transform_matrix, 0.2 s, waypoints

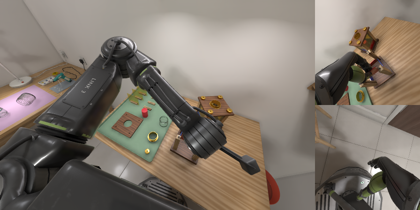R -63 -312 445, 37 52 -77, -37 -67 -64, 96, tips 15 -12 123, 21 106 124, 4 106 125, -13 107 122, -28 104 102. L 307 -66 1020, -2 7 -100, -95 30 4, 0, tips 15 -39 124, 24 -53 125, 7 -51 125, -10 -43 56, -22 -42 51. Base. Head 19 48. Camera 94 24 1424, 63 22 -74, 32 -95 0
right matrix: 0.849 -0.374 0.373 -0.063 -0.525 -0.672 0.522 -0.312 0.055 -0.639 -0.767 0.445; gripper: 0.096; thumb: 0.015 -0.012 0.123; index: 0.021 0.106 0.124; middle: 0.004 0.106 0.125; ring: -0.013 0.107 0.122; little: -0.028 0.104 0.102
left matrix: -0.299 -0.954 -0.020 0.307 -0.953 0.297 0.065 -0.066 -0.056 0.038 -0.998 1.020; gripper: 0.000; thumb: 0.015 -0.039 0.124; index: 0.024 -0.053 0.125; middle: 0.007 -0.051 0.125; ring: -0.010 -0.043 0.056; little: -0.022 -0.042 0.051
base: 0.000 0.000 0.000
head: 0.329 0.837

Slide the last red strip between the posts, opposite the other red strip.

right matrix: 0.849 -0.374 0.373 -0.063 -0.525 -0.673 0.521 -0.312 0.056 -0.638 -0.768 0.445
left matrix: -0.249 -0.968 -0.028 0.306 -0.967 0.247 0.054 -0.065 -0.045 0.040 -0.998 1.021; thumb: 0.016 -0.053 0.119; index: 0.022 -0.046 0.123; middle: 0.005 -0.043 0.120; ring: -0.010 -0.044 0.056; little: -0.021 -0.041 0.052
